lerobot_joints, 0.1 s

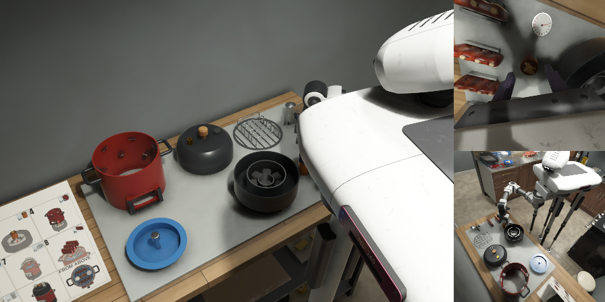R joints 72 89 -86 132 -87 93 -165, 594 -38 100, 0 0 -100, -70 71 0, 62. Torso joints 679. Base. Camera -222 438 956, 71 -18 -68, -28 -96 -3
{"j1.pos": 72.3, "j2.pos": 89.5, "j3.pos": -85.5, "j4.pos": 132.0, "j5.pos": -87.2, "j6.pos": 93.4, "j7.pos": -164.8, "grip.pos": 56, "t1.pos": 678.6, "forward.pos": 0.0, "left.pos": 0.0, "turn_left.pos": 0.0}

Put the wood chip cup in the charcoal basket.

{"j1.pos": 72.2, "j2.pos": 89.1, "j3.pos": -86.4, "j4.pos": 132.0, "j5.pos": -88.0, "j6.pos": 93.1, "j7.pos": -164.8, "grip.pos": 56, "t1.pos": 678.5, "forward.pos": -0.1, "left.pos": 0.0, "turn_left.pos": 0.0}
